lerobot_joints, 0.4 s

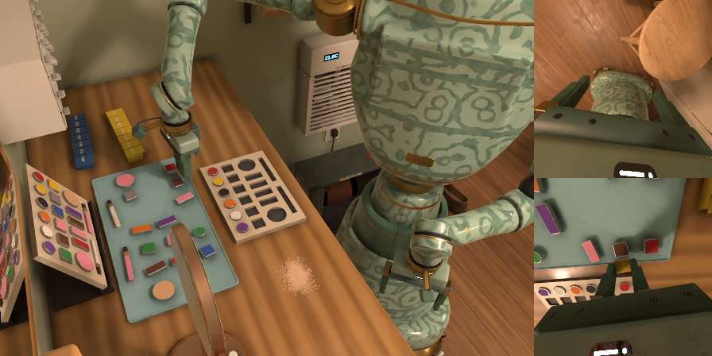R joints 62 97 -85 111 102 -71 72, 310 -515 853, 0 -1 -100, -59 -81 1, 25. L joints 17 8 -45 94 52 -118 85, 346 59 686, 0 0 -100, 0 -100 0, 110. Torso joints 321. Base. Camera 1029 -32 1651, -67 -25 -70, -36 93 1
{"right_j1.pos": 61.9, "right_j2.pos": 96.7, "right_j3.pos": -84.7, "right_j4.pos": 110.7, "right_j5.pos": 101.7, "right_j6.pos": -71.3, "right_j7.pos": 72.5, "right_grip.pos": 23, "left_j1.pos": 17.1, "left_j2.pos": 7.5, "left_j3.pos": -45.2, "left_j4.pos": 94.2, "left_j5.pos": 51.6, "left_j6.pos": -117.6, "left_j7.pos": 85.2, "left_grip.pos": 100, "t1.pos": 320.8, "forward.pos": 0.0, "left.pos": 0.0, "turn_left.pos": 0.0}

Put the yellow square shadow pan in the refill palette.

{"right_j1.pos": 62.8, "right_j2.pos": 102.5, "right_j3.pos": -93.7, "right_j4.pos": 128.8, "right_j5.pos": 88.3, "right_j6.pos": -66.5, "right_j7.pos": 91.9, "right_grip.pos": 20, "left_j1.pos": 17.1, "left_j2.pos": 7.5, "left_j3.pos": -45.3, "left_j4.pos": 94.1, "left_j5.pos": 51.5, "left_j6.pos": -117.4, "left_j7.pos": 85.1, "left_grip.pos": 100, "t1.pos": 321.4, "forward.pos": 0.0, "left.pos": 0.0, "turn_left.pos": 0.0}
